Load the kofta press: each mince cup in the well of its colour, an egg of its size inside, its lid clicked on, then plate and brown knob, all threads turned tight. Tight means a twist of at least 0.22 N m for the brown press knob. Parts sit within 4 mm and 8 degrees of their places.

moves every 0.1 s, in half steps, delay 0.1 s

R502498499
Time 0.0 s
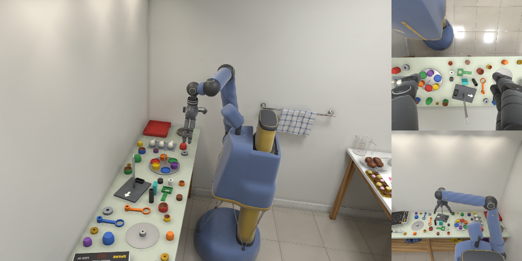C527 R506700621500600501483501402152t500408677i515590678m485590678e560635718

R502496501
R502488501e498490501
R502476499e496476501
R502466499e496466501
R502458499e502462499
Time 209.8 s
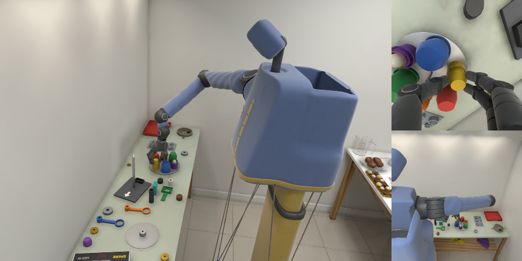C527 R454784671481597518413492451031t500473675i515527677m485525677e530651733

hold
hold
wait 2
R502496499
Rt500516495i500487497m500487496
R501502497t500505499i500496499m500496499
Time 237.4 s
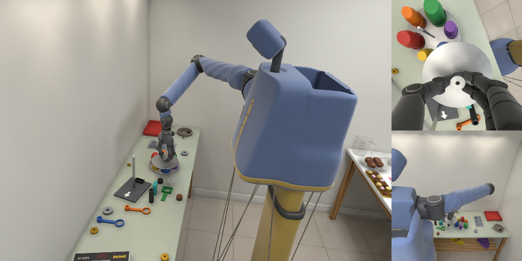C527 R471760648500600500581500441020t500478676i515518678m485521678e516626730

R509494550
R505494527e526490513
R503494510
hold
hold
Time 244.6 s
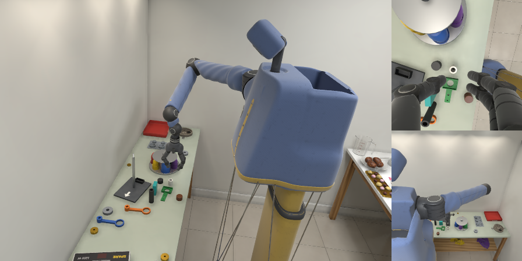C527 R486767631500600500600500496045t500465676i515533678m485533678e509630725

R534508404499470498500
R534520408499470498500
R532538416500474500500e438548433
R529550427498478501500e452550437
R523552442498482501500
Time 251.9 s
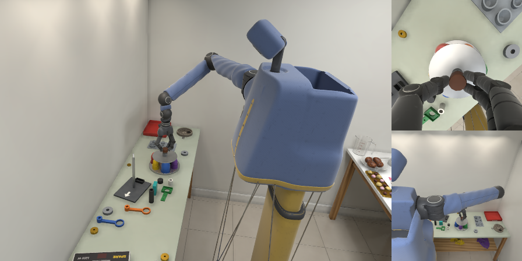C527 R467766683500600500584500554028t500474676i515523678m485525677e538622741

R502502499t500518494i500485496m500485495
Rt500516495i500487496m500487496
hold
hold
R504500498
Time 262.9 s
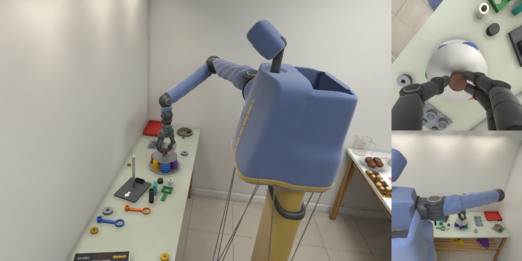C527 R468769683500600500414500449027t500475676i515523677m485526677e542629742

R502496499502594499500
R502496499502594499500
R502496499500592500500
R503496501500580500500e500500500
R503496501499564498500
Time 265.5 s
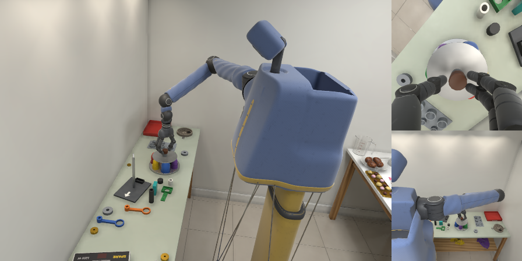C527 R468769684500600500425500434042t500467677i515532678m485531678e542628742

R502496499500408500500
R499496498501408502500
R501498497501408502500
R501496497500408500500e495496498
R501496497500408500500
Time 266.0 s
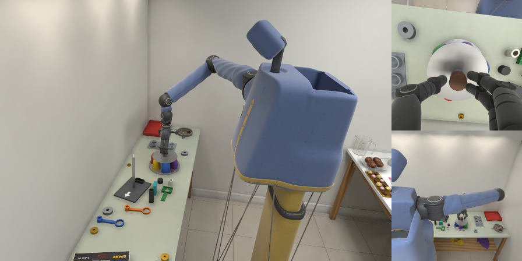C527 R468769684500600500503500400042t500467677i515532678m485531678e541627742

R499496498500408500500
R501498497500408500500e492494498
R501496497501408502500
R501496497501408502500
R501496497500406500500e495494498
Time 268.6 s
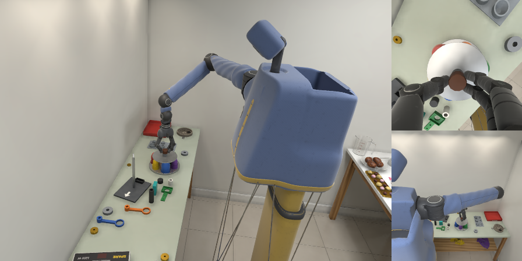C527 R467769683500600500593500537027t500474676i515525677m485523677e538623741

R503496501500594500500
R503496501500594500500t500524490e503502501
R503496501500596500500
R504496500500596500500
R504496500500596500500
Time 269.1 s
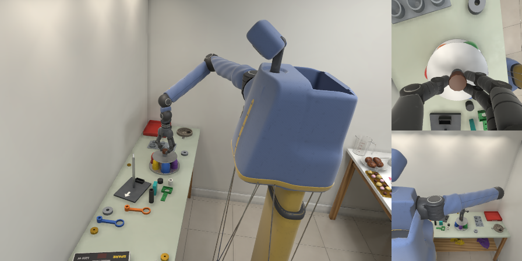C527 R467769683500600500587500451027t500475676i515525677m485524677e539625741

R504496500500594500500e505506502
R504496500502594499500t500523491i500483495
R504496500502594499500
R504496500500594500500e505502502
R506496499501596502500
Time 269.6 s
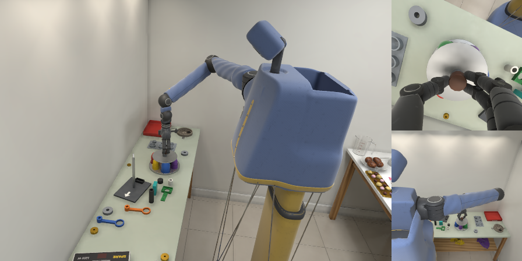C527 R467769684500600500514500401027t500475676i515525678m485524677e540627741

R505496497503596501500t500521492i500482494
R505496497500594500500m500484495
R504496498500594500500i500483494e503504501
R504496498502594499500t500520492
R504496498502596499500
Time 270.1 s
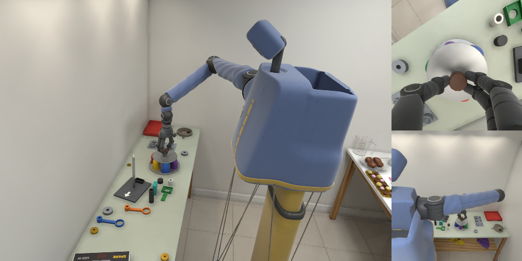C527 R468769684500600499430499428027t500475676i515526678m485524678e542628742

R504496498500594500500
R504496498500596500500e500502500
R504496498500596500500
R503496496501592497500
R504496498501578497500
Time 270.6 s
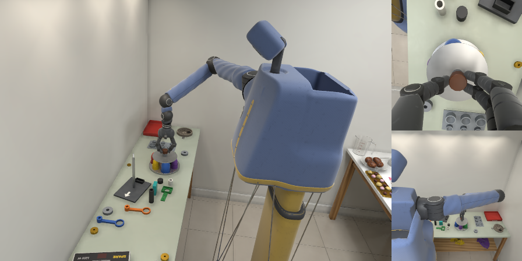C527 R468769683499600500401499512027t500475676i515526678m485524678e543629742

R502496499500562500500
R504496498500536500500
Re495494498
hold
hold
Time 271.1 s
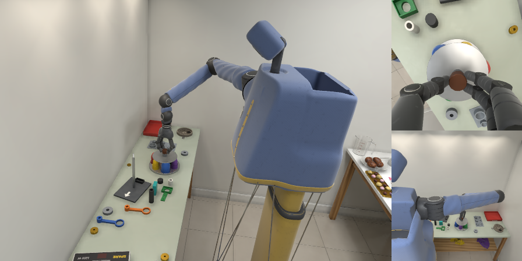C527 R468769683500600500417500556027t500475676i515525678m485524678e542630742

R502496499500500500500
hold
hold
hold
R504496498500494500500t500517494i500486496m500487496
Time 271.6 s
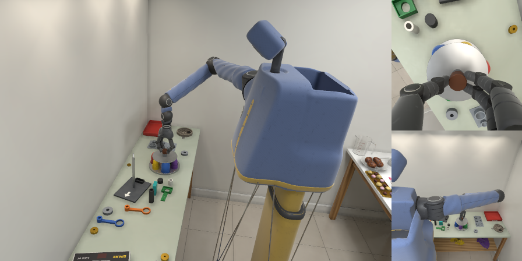C527 R468769683499600500417499556027t500475676i515525678m485524678e542630742

R504496500499488498500t500507498i500494499m500494499
R504496500499478498500t500499500i500501500m500501500
R504496500500464500500t500498500i500502500m500502500
R504498500500446500500t500497500i500503500m500503500
R502498499500428500500t500497500i500503500m500504500
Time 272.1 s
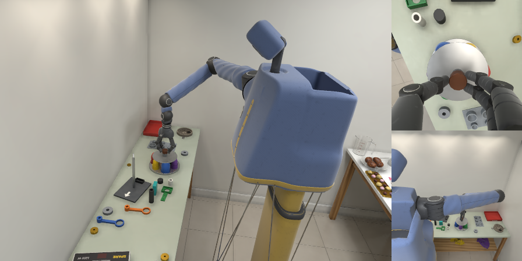C527 R468769683500600500407500537032t500472677i515529678m485526678e543630742

R501496497500416500500t500495500i500503500m500505500e492492498
R501496497500410500500m500505500
R502496499502408499500i500501500m500503500
R503498501502408499500m500501500
R500496500500408500500
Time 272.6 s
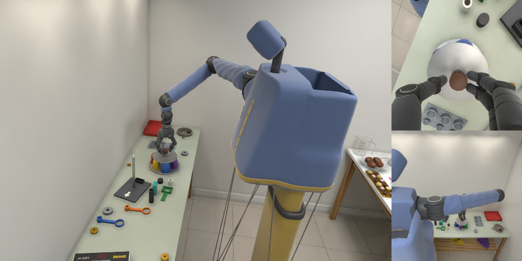C527 R468769684500600500410500457042t500467677i515532678m485532678e542628742

R500496500500406500500e495494498
R502498499500408500500
R501496497500408500500
R501496497500408500500e498494501
R499496498501408502500
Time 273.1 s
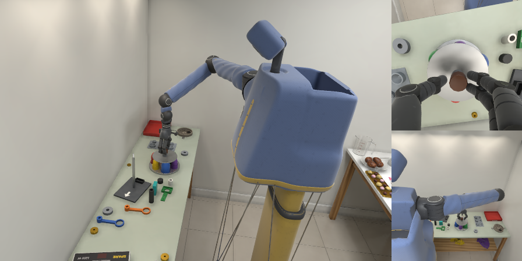C527 R468769684500600500477500403042t500467677i515532678m485532678e541627742

R499496498501408502500
R501498497500408500500e495494498
R501498497500408500500
R498496496500408500500
R501496497500408500500
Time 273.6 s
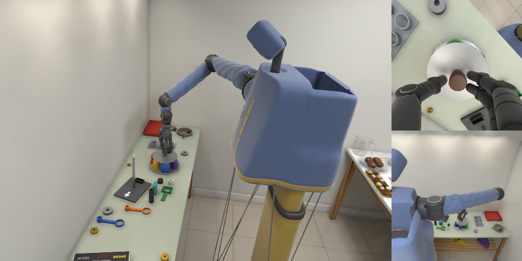C527 R467769684500600500561500421042t500467677i515532678m485532678e539626741

R501496497500408500500e496490500
R503498496500408500500
R500496496501408502500
R500496496501408502500
R503496496500408500500e495494498
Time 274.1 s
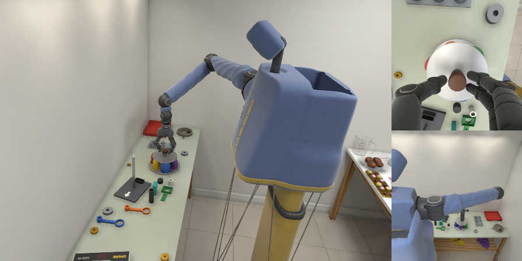C527 R467769683500600500600500498042t500467677i515532678m485532678e538624741

R503496496500408500500
R503496496500410500500
R503498496500424500500e495496498
R503498496500440500500
R503496496500464500500
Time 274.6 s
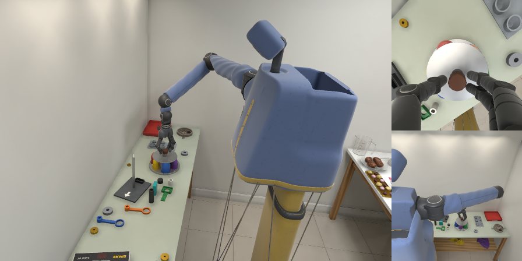C527 R467769683500600500571500571042t500467677i515532678m485532678e537623740

hold
hold
R502496499501502502500t500504500i500495500m500496500
Rt500507500i500493500m500493500
R504498498500502500500t500507498i500495498m500495499
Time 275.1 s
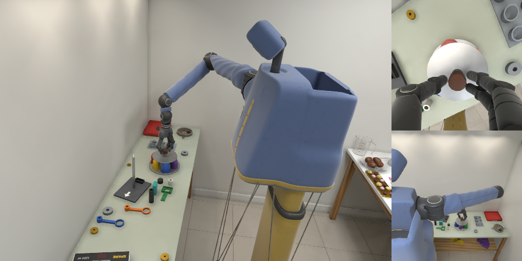C527 R467769683500600500563500577038t500469677i515529678m485530678e537622740

R503498496500506500500t500514495i500489496m500489497
R502498499500518500500t500522491i500484494m500485494
R502496499500532500500t500523491i500483495m500484495
R502494499500554500500t500523491i500483495m500484495
R503494501500572500500
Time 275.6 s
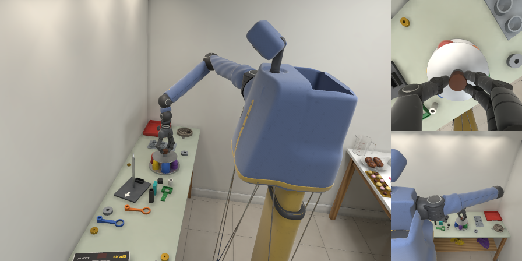C527 R467770683500600500577500564029t500474675i515525677m485524677e537623740

R503496501500582500500
R503496501500592500500
R503494501500596500500e502506499
R503496501500596500500
R503496501500594500500
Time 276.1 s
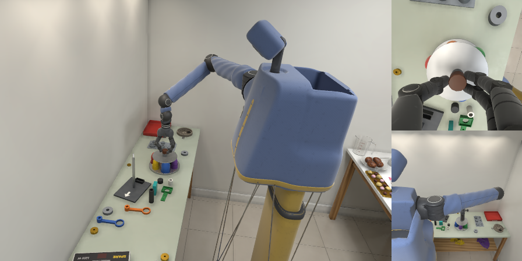C527 R467770683500600500599500485028t500474675i515525677m485524677e539625741

R504494500500594500500
R504496500500594500500e503502501
R504496500500594500500
R504494500500594500500
R504496500500594500500
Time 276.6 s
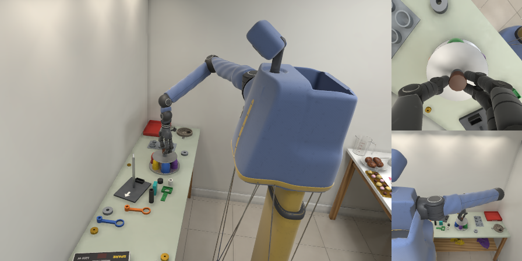C527 R467770684500600500549500413028t500474675i515525677m485524677e540627741

R504496500500596500500e503502501
R504496498500596500500
R504496498500596500500
R505496497500596500500
R504496498500594500500
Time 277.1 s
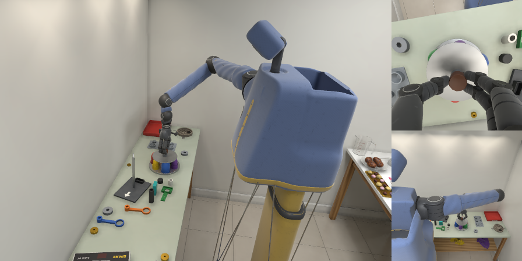C527 R468770684500600500461500408028t500474675i515525677m485524677e541628742

R504496498500596500500e499504498
R503496496502596499500
R503496496502594499500
R503496496500596500500e503504501
R503496496500596500500
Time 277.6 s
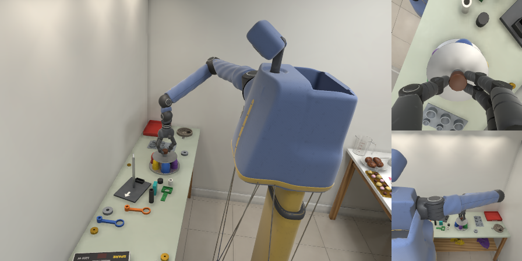C527 R468770683500600500403500474028t500474675i515525677m485524677e542630742

R503496496500594500500
R501496497500592500500
R501496497500580500500e497498499
R502496499500564500500
R502496499500534500500
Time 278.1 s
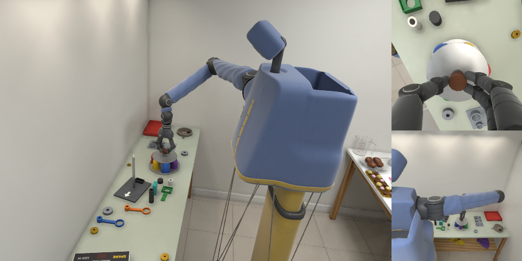C527 R468770683500600500416500554028t500474675i515525677m485524677e542631742

hold
R502496499502502499500
hold
hold
R502496499500500500500
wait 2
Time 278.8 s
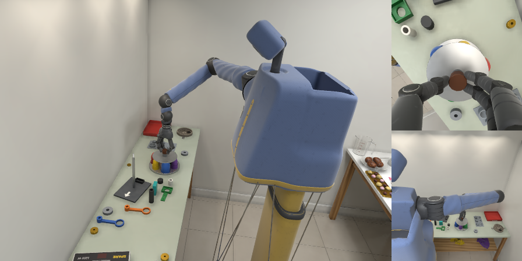C527 R468770683500600500422500563028t500474675i515525677m485524677e542631742

hold
R502496499500494500500t500519493i500485495m500486495
R502496499500488500500t500508497i500493498m500494498
R502496499500478500500t500499500i500501500m500501500
R503496501500464500500t500498500i500502500m500502500
R503496501500444500500t500498500i500503500m500503500
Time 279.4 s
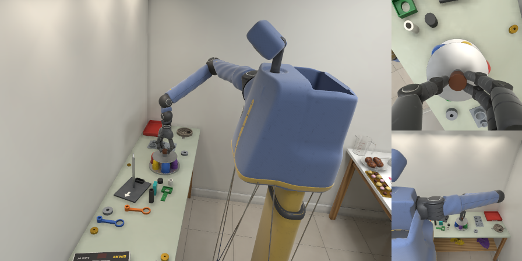C527 R468770683500600500415500553031t500472676i515527677m485525677e542631742

R502496499500428500500t500497500i500502500m500503500
R503496496500416500500t500498500i500501500e495494498
R501496497500410500500i500501500m500502500
R502496499500406500500m500502500
R503498501502404499500t500499500i500501500
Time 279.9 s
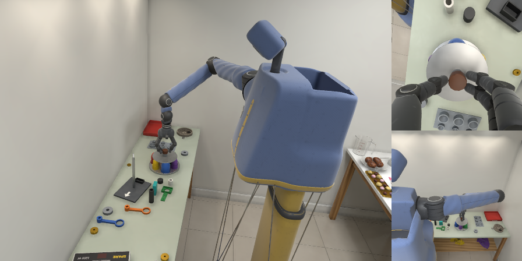C527 R468770683500600499402500480037t500469676i515529678m485529677e542629742

R502498499502406499500t500498501i500502501m500502501e493492499
R502496499500406500500
R500496500500404500500i500501500
R502498499500404500500m500501500
R501496497500406500500e495496498
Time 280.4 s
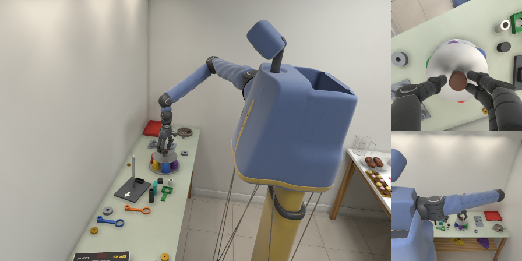C527 R468770684500600500456500410041t500467677i515531678m485531678e541628742

R501496497501406502500
R499496498501406502500
R501498497500406500500e495496498
R501496497500404500500
R499496498500406500500e496490500
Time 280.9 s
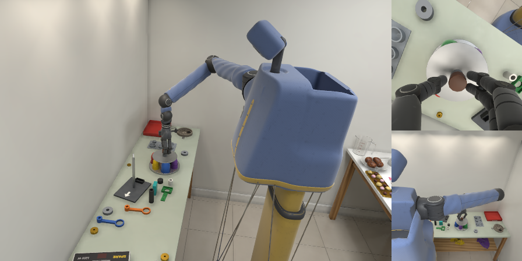C527 R467770684500600500544500410042t500467677i515531678m485532678e540627741

R501498497500404500500
R500496496500406500500
R503496496500406500500
R503496496501404502500e494496497
R503498496501404502500
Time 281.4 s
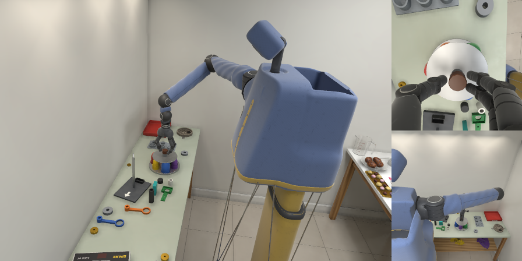C527 R467770683500600500598500480042t500467677i515531678m485532678e539626741

R501496497500404500500
R503496496500408500500e495492498
R503496496500420500500
R501496497500438500500
R504498498500466500500
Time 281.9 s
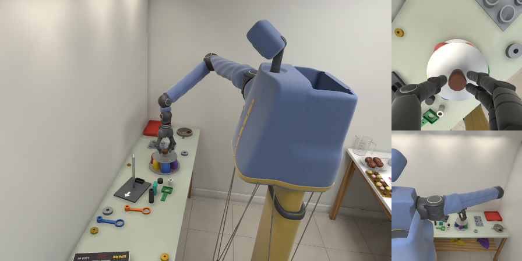C527 R467770683500600500581500559042t500467677i515531678m485532678e537624741

hold
hold
hold
Rt500508500i500492500m500492500
Rt500503500i500498500m500498500
R501496497501502502500t500511497i500492498m500492498
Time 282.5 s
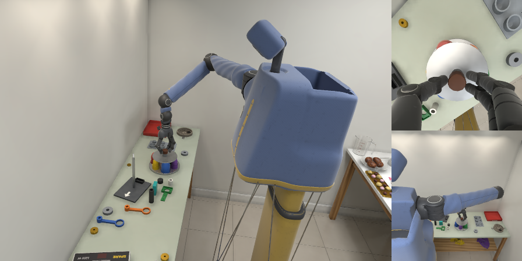C527 R467770683500600500575500566035t500471677i515528678m485528678e537624741

R503496496501506502500t500518493i500488496m500487496
R504498498500518500500t500520492i500486495m500485495
R504496498500532500500t500519492i500487496m500485495
R504496498500552500500t500521492i500486496m500484495
R502496499500570500500e504502503
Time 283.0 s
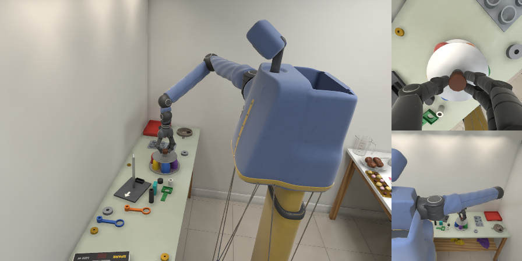C527 R467770683500600500586500551028t500474675i515523676m485525677e538624741

R504496498500584500500t500523491i500485495m500482494
R504496498500594500500
R504496498500596500500e503504501
R504496498500596500500
R504496498500596500500
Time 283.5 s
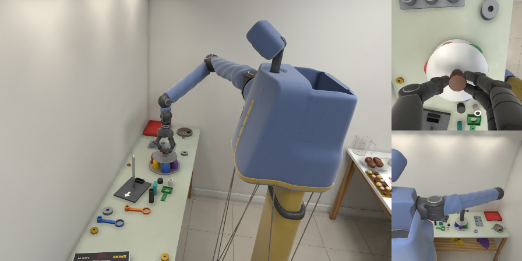C527 R467770683500600500596500471028t500474675i515523677m485525677e538625741

R504494498500596500500
R504496498500596500500e503504501
R504496498500596500500
R504496498500594500500
R504496498500596500500
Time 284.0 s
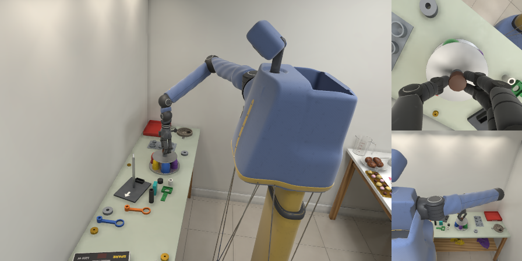C527 R467770684500600500534500406028t500474675i515523677m485525677e540627741

R504496498500596500500e503502501
R503496496500596500500
R503496496500594500500
R503496496500594500500
R503496496500596500500e503504501
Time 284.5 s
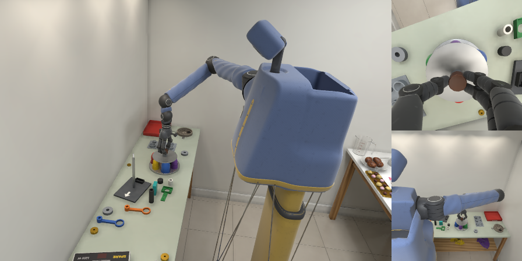C527 R468770683500600500447500415028t500474675i515523677m485525677e541628742

R501496497500594500500
R501496497500596500500
R501496497500596500500
R501496497500596500500e500502500
R501496497500596500500
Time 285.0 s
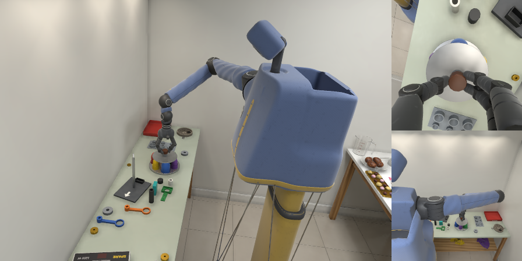C527 R468770683500600500400500490028t500474675i515523677m485525677e542630742

R501496497500592500500
R502496499500582500500
R502496499500562500500
R502496499500534500500e496500497
hold
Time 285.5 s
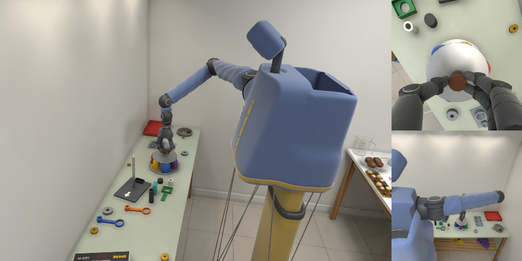C527 R468770683500600500419500559028t500474675i515523677m485525677e542632742

R502496499500502500500
hold
hold
R502496499500494500500t500517494i500489497m500486496
R502496499500488500500t500506498i500496499m500495499
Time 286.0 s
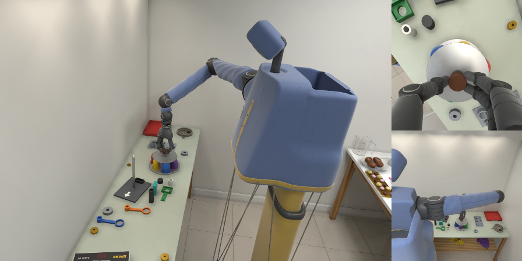C527 R468770683500600500421500561028t500474675i515523677m485525677e542631742

R503496501500478500500t500499500i500501500m500501500
R503496501500466500500t500498500i500502500m500502500
R502496499500448500500t500498500i500503500m500503500
R502496499500428500500t500498500m500503500
R502496499500416500500i500502500m500502500e496490500
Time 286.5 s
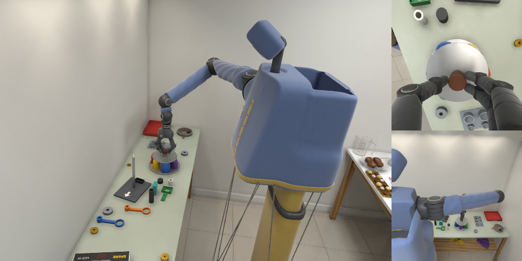C527 R468770683500600500405500530035t500470676i515526677m485528677e542631742

R502498499500408500500
R504498498500408500500
R504498500500406500500i500501500
R502496499501404502500t500499500i500502500m500501500e497494499
R502496499501406502500t500498500
